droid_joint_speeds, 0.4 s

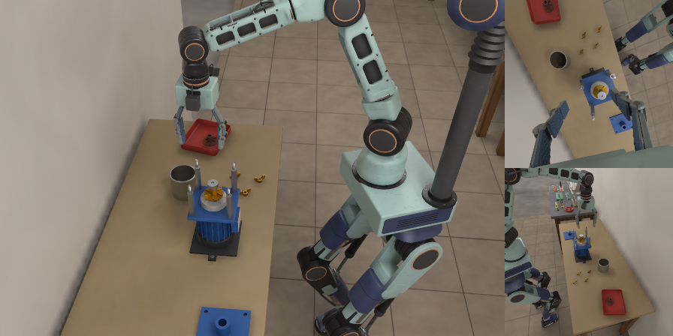R joints 40 22 34 90 -13 72 112, 504 -123 342, 0 -1 -100, -90 44 0, 95. Torso joints 358. Base. Camera 649 969 1212, -19 -72 -66, -97 25 0

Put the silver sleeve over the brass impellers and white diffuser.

[0.31, 0.51, 0.17, -0.56, -0.35, 0.19, -1.67, 0.25, -0.001, 0.000, 0.000, 0.000]
